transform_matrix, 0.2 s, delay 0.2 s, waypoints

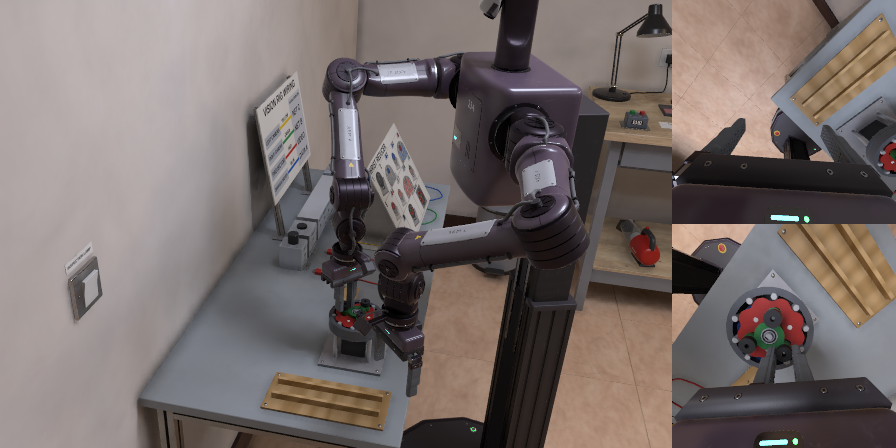R 386 31 136, 0 0 -100, 87 49 0, 22. L 328 322 170, -1 -1 -100, 36 -93 0, 109. Base. Camera 607 1370 1069, -13 -87 -47, -99 13 3
right matrix: -0.488 0.873 0.000 0.386 0.873 0.488 0.003 0.031 0.003 0.001 -1.000 0.136; gripper: 0.022
left matrix: 0.934 0.358 -0.007 0.328 0.358 -0.934 -0.006 0.322 -0.009 0.003 -1.000 0.170; gripper: 0.109
base: 0.000 0.000 0.000

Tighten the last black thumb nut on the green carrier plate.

right matrix: 0.366 0.931 -0.006 0.386 0.931 -0.366 0.004 0.030 0.002 -0.007 -1.000 0.136; gripper: 0.000
left matrix: 0.933 0.360 -0.005 0.328 0.360 -0.933 -0.004 0.321 -0.006 0.002 -1.000 0.171
